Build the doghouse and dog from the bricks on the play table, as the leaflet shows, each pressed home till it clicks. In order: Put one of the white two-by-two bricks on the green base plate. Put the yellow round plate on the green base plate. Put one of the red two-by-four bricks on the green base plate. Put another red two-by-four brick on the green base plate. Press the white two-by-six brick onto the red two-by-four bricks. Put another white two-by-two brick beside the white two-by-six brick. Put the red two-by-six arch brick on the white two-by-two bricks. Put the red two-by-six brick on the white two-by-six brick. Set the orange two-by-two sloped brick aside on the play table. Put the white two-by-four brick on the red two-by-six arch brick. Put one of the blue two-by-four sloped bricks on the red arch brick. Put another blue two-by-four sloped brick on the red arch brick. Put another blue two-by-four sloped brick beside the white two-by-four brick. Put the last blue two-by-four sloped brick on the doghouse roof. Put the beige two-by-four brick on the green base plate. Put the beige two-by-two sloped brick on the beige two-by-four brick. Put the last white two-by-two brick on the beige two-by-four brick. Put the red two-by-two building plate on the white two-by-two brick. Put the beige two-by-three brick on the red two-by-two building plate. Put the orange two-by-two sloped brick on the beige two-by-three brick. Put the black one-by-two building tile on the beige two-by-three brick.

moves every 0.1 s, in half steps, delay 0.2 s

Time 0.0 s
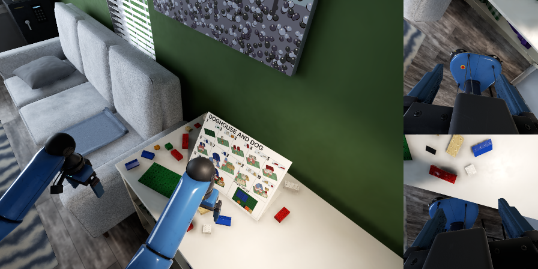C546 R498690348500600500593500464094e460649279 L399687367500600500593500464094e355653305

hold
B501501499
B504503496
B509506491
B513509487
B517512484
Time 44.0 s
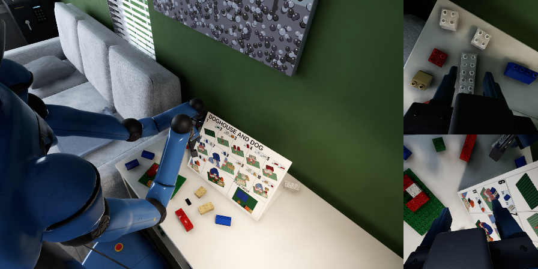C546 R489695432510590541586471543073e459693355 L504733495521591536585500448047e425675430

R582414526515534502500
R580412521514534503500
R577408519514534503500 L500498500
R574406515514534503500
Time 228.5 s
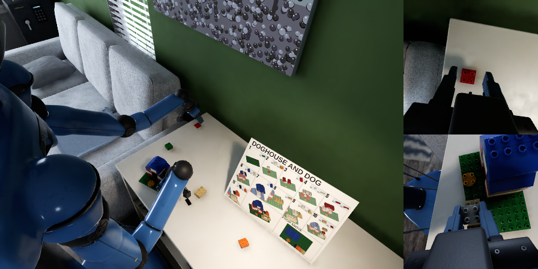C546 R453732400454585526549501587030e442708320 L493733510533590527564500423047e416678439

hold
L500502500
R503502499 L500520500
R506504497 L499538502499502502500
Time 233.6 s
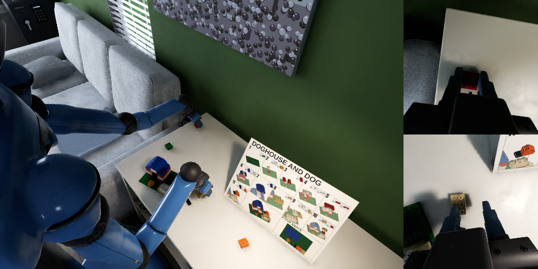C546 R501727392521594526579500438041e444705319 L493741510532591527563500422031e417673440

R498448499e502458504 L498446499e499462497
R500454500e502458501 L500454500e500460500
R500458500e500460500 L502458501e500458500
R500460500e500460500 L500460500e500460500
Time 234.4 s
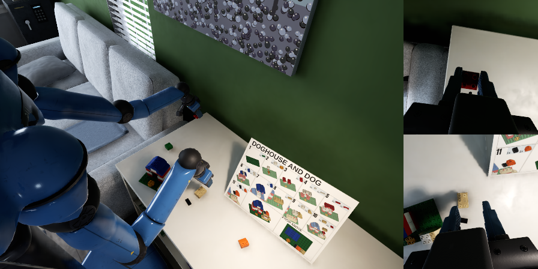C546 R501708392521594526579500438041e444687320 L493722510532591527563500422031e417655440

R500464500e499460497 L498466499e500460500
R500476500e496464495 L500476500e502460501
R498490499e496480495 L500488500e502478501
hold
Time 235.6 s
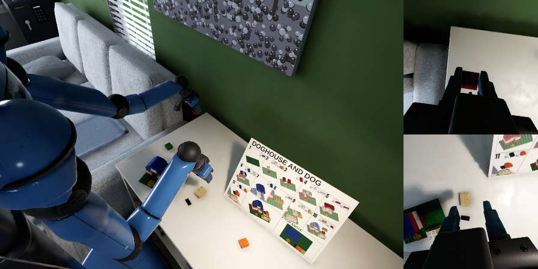C546 R500710394521595525577500436047e443678318 L490714500533592523555501416031e411655432

R491584520499508502500 L466506386497536505500
R493566517500506500500 L466506386497534505500
R496548511500504500500 L467506384496534502500
R497526505 L466506386496536502500
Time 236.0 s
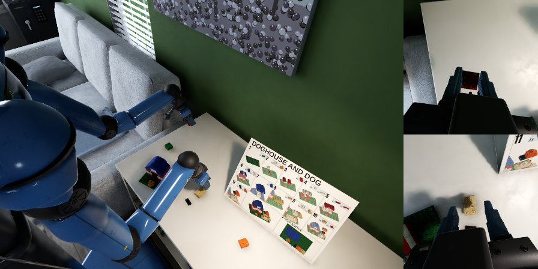C546 R499728398521595523573500432047e442678319 L483715478534593514534502406031e400668418

L464504385496536502500
L465504383497536501500
L465506383498536499500
L466506386498536499500
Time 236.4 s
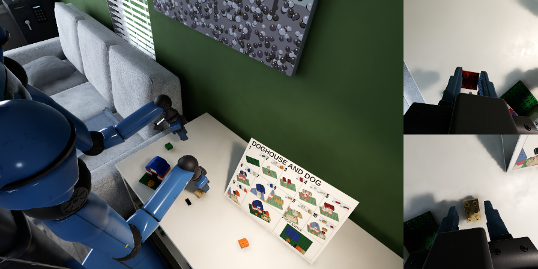C546 R498732399521595522572500431047e442678319 L475716453535594504508501400031e388675405

L466504386497536498500
L467504384498536496500
L466508386498536496500
L466512391496534495500
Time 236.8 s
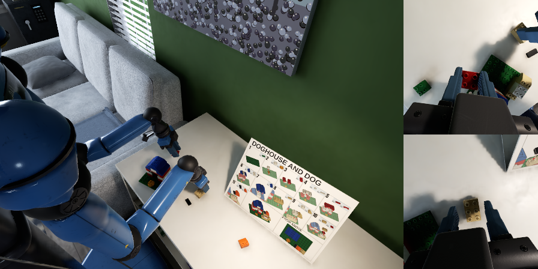C546 R498732399521595522573500431047e442678319 L467717428536593493481500402031e375679395

L470518400497530494500
L476528417499524495500
L482536439498518496500
L489542466499512497500
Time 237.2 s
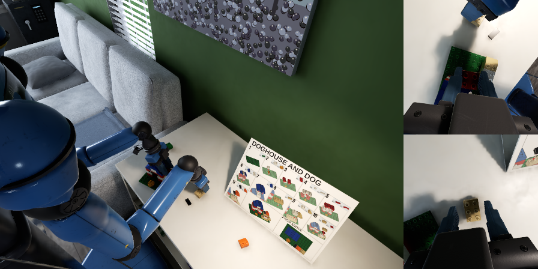C546 R498732399521595522573500431047e442678319 L460720405537591483458500409031e362679390

L496542484
L499524495500502500500
L498506499
hold
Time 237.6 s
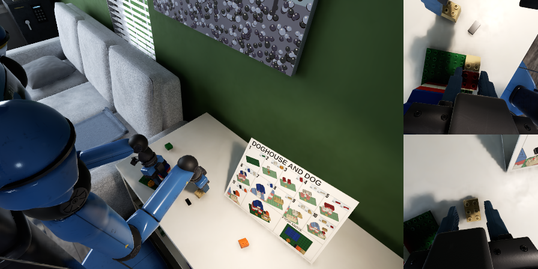C546 R498732399521595522573500431047e442678319 L458729398537591480452500412031e359679390

hold
hold
hold
R500520500 L501502498
R499538502500502500500 L501506498498502499500
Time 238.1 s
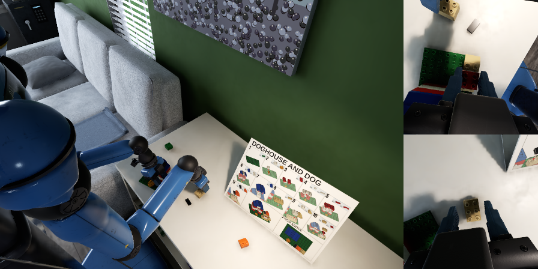C546 R498733399521595523573500431047e442678319 L458729398537591480451500413031e359679390

R499540502 L500508500
R502534501500502500460 L500506500
R500522500500500500460 L500506500
R498510499500500500460 L500508500
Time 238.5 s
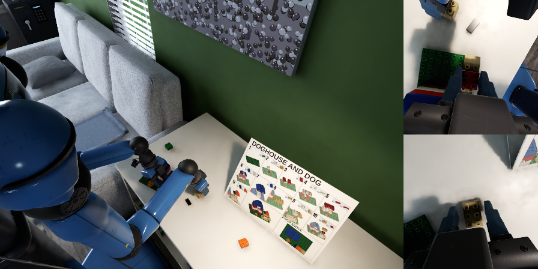C546 R498741400521595522572500430047e443678320 L458730398537591479451500413031e359679390

L498510499
R500500500500500500467 L498512499
R502500501
hold
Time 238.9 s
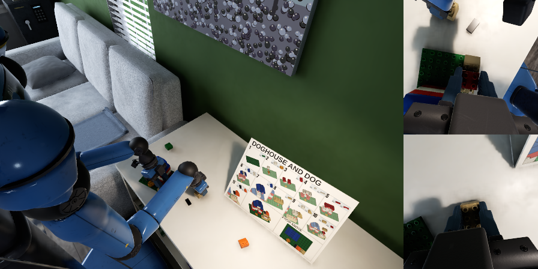C546 R498742400521595522572500430030e443678320 L458730398537590479451500413031e359679390

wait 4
L500506500
L500500500
L500494500
L500488500
hold
hold
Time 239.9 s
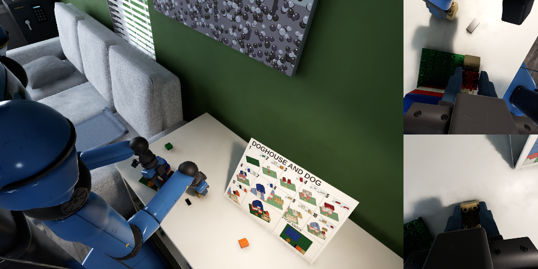C546 R498742400521595522572500430030e443678320 L458730398537591479451500413031e359679390

hold
L499502502
L499504502
L498506499
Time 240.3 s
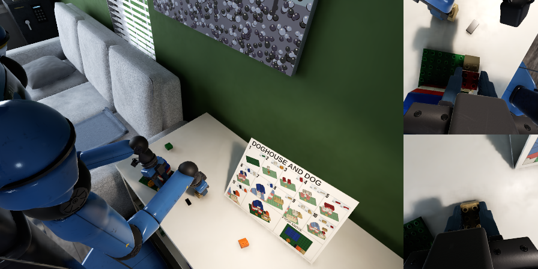C546 R498742400521595522572500430030e443678320 L458729398537591479451500413031e359679390

L498508499
L500508500
L500508500
L500508500
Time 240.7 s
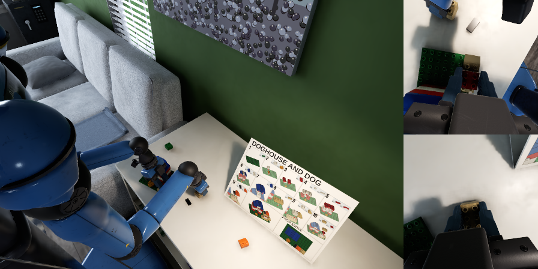C546 R498742400521595522572500430030e443678320 L458731398537591479451500413031e359679390

L500510500
hold
hold
L497514501
L497518501
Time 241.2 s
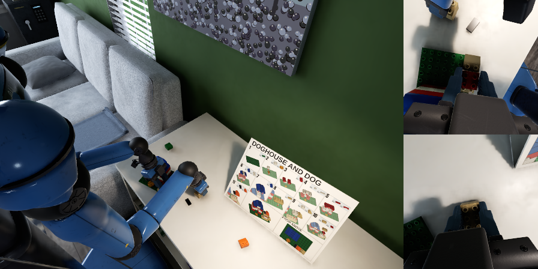C546 R498742400521595522572500430030e443678320 L458731398537590479451500413031e359679390

L497516501
hold
hold
L498508499
L500502500501500503510
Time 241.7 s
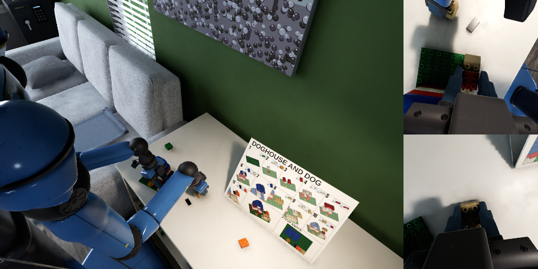C546 R498742400521595522572500430030e443678320 L458731398538590479451500413031e359679389

hold
hold
hold
L500494500
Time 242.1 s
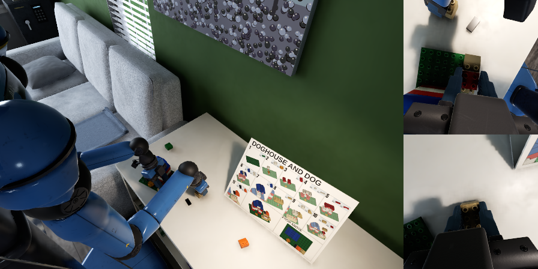C546 R498742400521595522572500430030e443678320 L458732398537591479451500413041e359679390

L500474500
R500496500 L498450503
R498478499500502500500 L488426514503500502500
R492456498500506500500 L473414526503500506500
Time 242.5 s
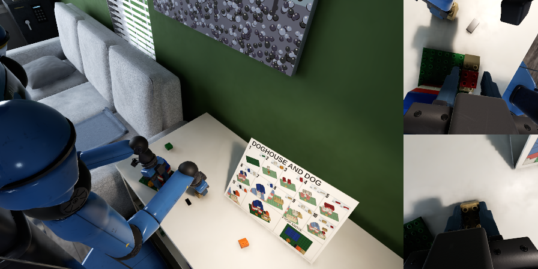C546 R498742400521595522572500430030e443678320 L458726398537591479451500413041e359679390

R469444498498526503500 L449432549506500513500
R445442499496550507500 L430464570509502517500
R429452499496564507500 L418496582510502519500
R422466499496570507500 L416518586511500520500
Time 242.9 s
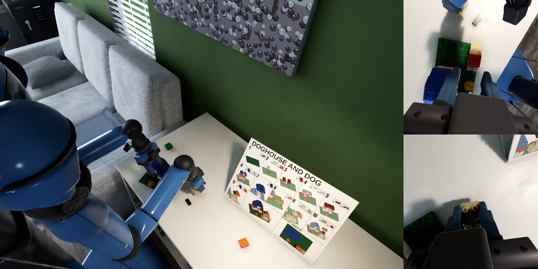C546 R490729399523596515551501414030e441678319 L445712411528595485450501413041e359679389

R420476498497574505500 L416530586511500520500
R420482498497574501500 L416532583513500521500
R420486498497572498500 L416534583513500521500
R423490498498570496500 L422534580511500520500
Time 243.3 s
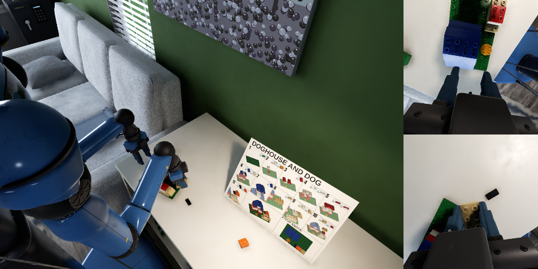C546 R474724399526597501504500400030e440678322 L429717427515598492450501414041e358679386

R434496499499560495500 L431536569508500518500
R447504500499548495500 L445536556508500514500
R464514498499534495500 L462538538507502511500
R476522498499522497500 L478536522
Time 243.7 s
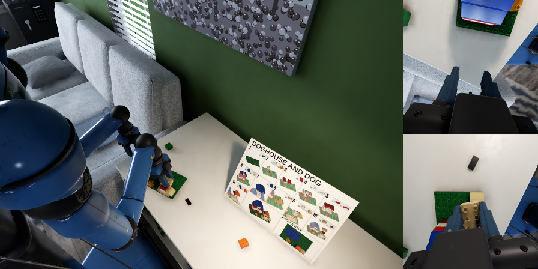C546 R459724399527595487457500410030e438677327 L413725443502600499450500414041e360679385

R488516498500512500500 L490522510502500504500
hold
R500500500
L500500500
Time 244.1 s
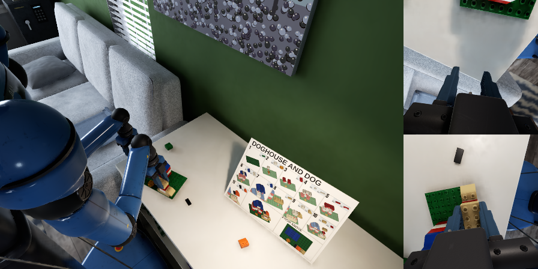C546 R457727398527595484450500413030e437677328 L411729445500600500449500414041e360679385

hold
R502502501500498500500
R501506503500496500500
R502506501
R500506500
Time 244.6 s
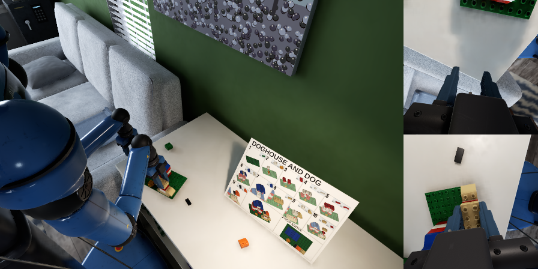C546 R457727399527595485451500413030e437677328 L411729445500600500449500414041e360679385

R500510500
R500512500
R499512497
R499514497
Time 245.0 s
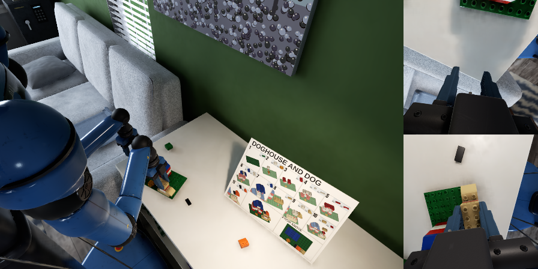C546 R457729399527595485451500413030e437677328 L411729445500600500449500414041e360679385

hold
hold
R499506497
R500504500500500500511
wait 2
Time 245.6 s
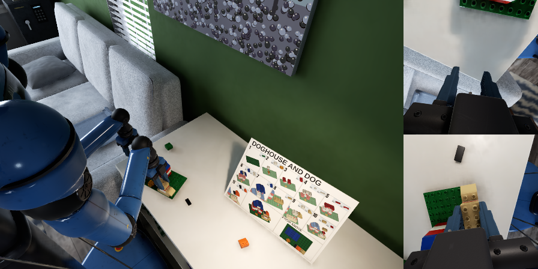C546 R457729399527595485451500413030e437677328 L411729445500600500449500414041e360679385

hold
hold
R500500500
R500494500
R501476498
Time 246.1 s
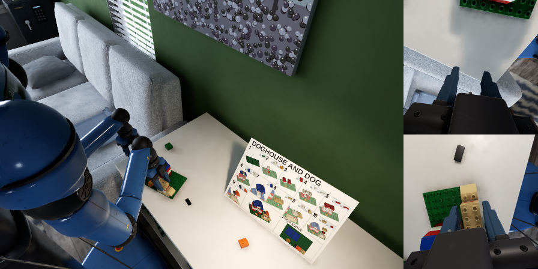C546 R457730399527595485451500413041e437677328 L411729446500600500449500414041e360679385

R505456496500496500500
R525446484500480504500
R548446468497460510506
R569466452489444515500
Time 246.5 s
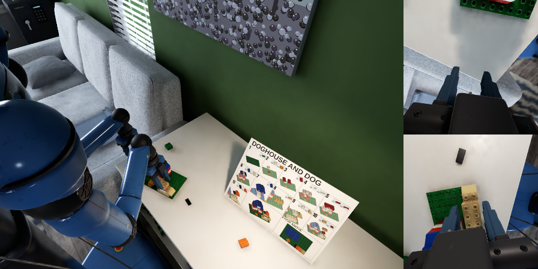C546 R458723398527595486455500411041e438678326 L411729445500600500449500414041e360679385

R584490442484434516500
R589506440484430516500
R589512440487428515500
R588514439489428515500
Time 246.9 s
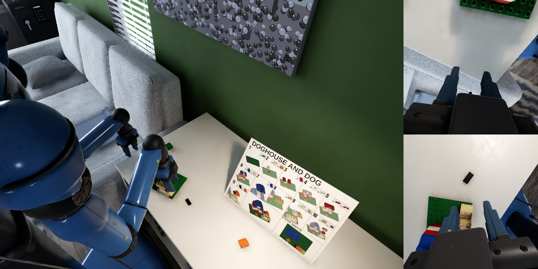C546 R476717385520597490505488401047e439679318 L411729445500600500449500414041e360679385

R587514441490428513500
R588514439490428513500
R589516440493426512500
R589516440496426511500
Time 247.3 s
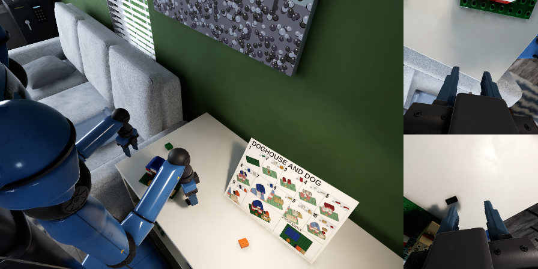C546 R496720372514599492557486419047e440679314 L411729445500600500449500414041e360679385

R589514440496426511500
R589514440496426511500
R589514440499428511500
R588516439500428509500
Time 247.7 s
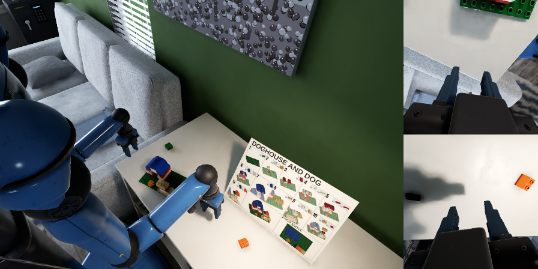C546 R513723360508600496590491457047e446678316 L411729445500600500449500414041e360679385

R583518444500430507500
R573522452501440505500
R559526462501454505500
R540530474501468503500
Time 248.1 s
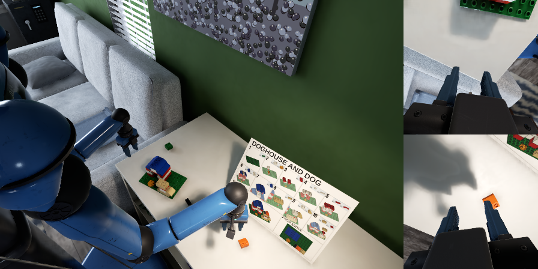C546 R531727348502600499600498509047e458676318 L411729445500600500449500414041e360679385

R522530485502480501500
R508518493500490500500
R504504498
hold
